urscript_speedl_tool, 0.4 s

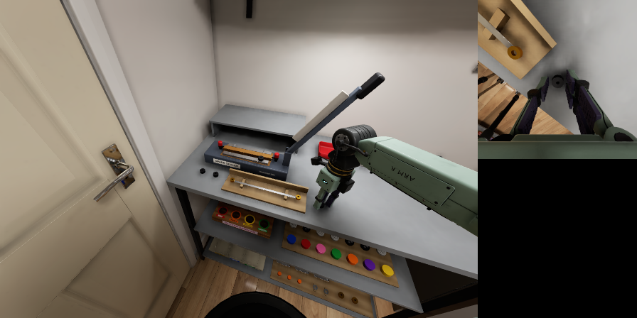R 277 482 354, 0 100 0, 88 0 47, 31. Base. Head 13 40. Camera 508, 0 64 77, 100 0 0

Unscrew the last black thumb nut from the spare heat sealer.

speedl(in_tool([0.001, -0.002, -0.042, 0.00, 0.00, 0.00]), a=5)
rq_move(189)
set_base([0.000, 0.000, 0.000])
set_head([0.00, 0.00])
